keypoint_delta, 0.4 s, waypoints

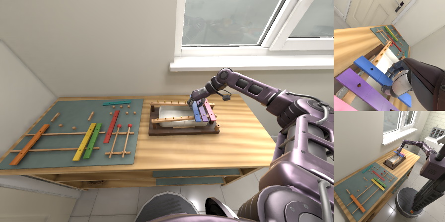R 151 422 422, -1 100 10, -100 -1 -4, 21, tips 12 23 104, 20 57 105, 5 57 105, -8 36 47, -18 35 43. Base. Head -13 47. Camera 550, 0 73 68, 100 0 0

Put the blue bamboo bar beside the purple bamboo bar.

R499505502487499495517500496t501513497i499495499m500493497r500500500l500500500 B500500500 E500500
